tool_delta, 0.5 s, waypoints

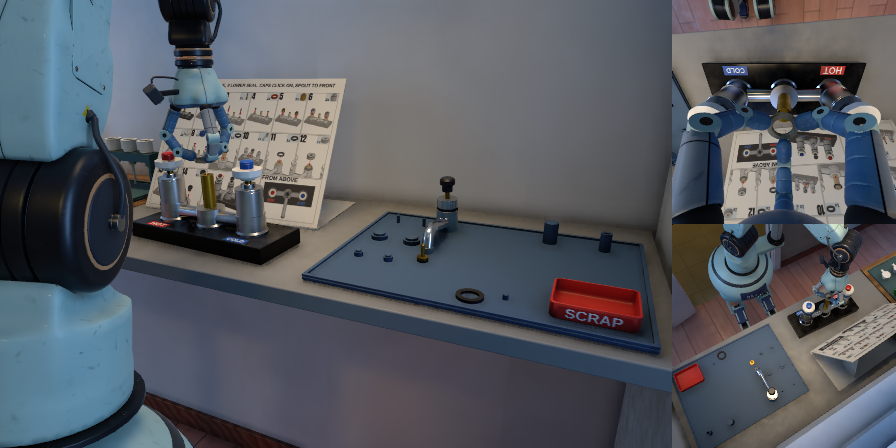R -225 162 825, 0 100 0, -50 0 87, 29, tips 0 -24 133, 19 11 133, -19 11 132. Base. Camera 308, -1 32 95, 100 2 0

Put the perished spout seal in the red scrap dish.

R460433468500500505485t500505498i493497496m506497497 B500500500
